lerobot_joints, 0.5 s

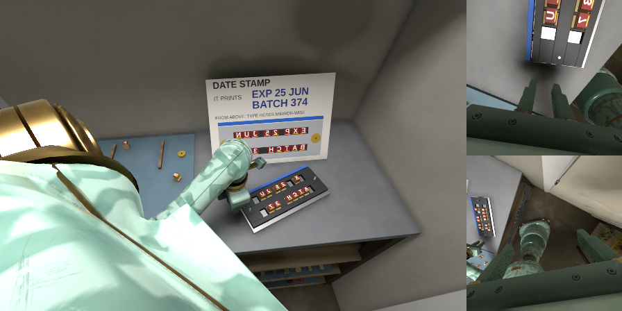R joints 145 40 -123 95 -90 112 -172, 428 -241 533, 2 0 -100, 0 -100 0, 110. L joints -6 6 3 120 65 -146 37, 296 275 77, 0 0 -100, -38 -93 0, 27. Torso joints 457. Base. Head 46 51. Camera 85 55 669, 44 45 -77, 72 -70 0
{"right_j1.pos": 145.4, "right_j2.pos": 40.5, "right_j3.pos": -122.9, "right_j4.pos": 95.4, "right_j5.pos": -89.5, "right_j6.pos": 112.3, "right_j7.pos": -172.5, "right_grip.pos": 100, "left_j1.pos": -6.2, "left_j2.pos": 5.9, "left_j3.pos": 2.5, "left_j4.pos": 120.3, "left_j5.pos": 64.9, "left_j6.pos": -145.7, "left_j7.pos": 36.9, "left_grip.pos": 25, "t1.pos": 456.7, "forward.pos": 0.0, "left.pos": 0.0, "turn_left.pos": 0.0, "pan.pos": 46.0, "tilt.pos": 50.7}

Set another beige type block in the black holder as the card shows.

{"right_j1.pos": 145.4, "right_j2.pos": 40.5, "right_j3.pos": -122.9, "right_j4.pos": 95.3, "right_j5.pos": -89.6, "right_j6.pos": 112.3, "right_j7.pos": -172.5, "right_grip.pos": 100, "left_j1.pos": -31.0, "left_j2.pos": 16.4, "left_j3.pos": 19.7, "left_j4.pos": 131.2, "left_j5.pos": 69.6, "left_j6.pos": -126.9, "left_j7.pos": 12.3, "left_grip.pos": 25, "t1.pos": 456.7, "forward.pos": 0.0, "left.pos": 0.0, "turn_left.pos": 0.0, "pan.pos": 45.9, "tilt.pos": 50.7}
